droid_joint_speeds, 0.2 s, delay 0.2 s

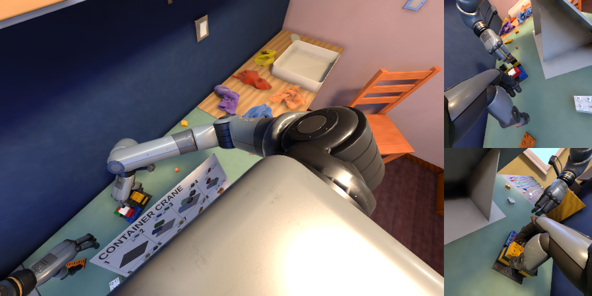R joints 45 17 -64 81 78 -63 -56, 447 110 82, -2 0 -100, -39 92 0, 26, tips 15 23 124, 25 65 125, 6 65 124, -14 43 56. L joints -12 82 -26 118 97 -35 -55, 374 323 93, 0 0 -100, -43 90 0, 50, tips 17 -13 124, 27 -80 125, 6 -80 124, -13 -40 66. Torso joints 779. Base. Camera 101 -44 737, 38 -34 -86, -66 -75 0

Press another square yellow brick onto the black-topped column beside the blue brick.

[0.01, -0.01, 0.01, -0.01, 0.01, -0.01, 0.00, 0.89, 0.000, 0.000, 0.000, 0.000, 0.000, 0.000, 0.000, 0.000, 0.000, 0.000, 0.000, 0.000, 0.01, -0.01, 0.00, -0.01, 0.00, -0.01, 0.00, 0.48, 0.000, 0.000, 0.000, 0.000, 0.000, 0.000, 0.000, 0.000, 0.000, 0.000, 0.000, 0.000, 0.001, 0.000, 0.000, 0.00]
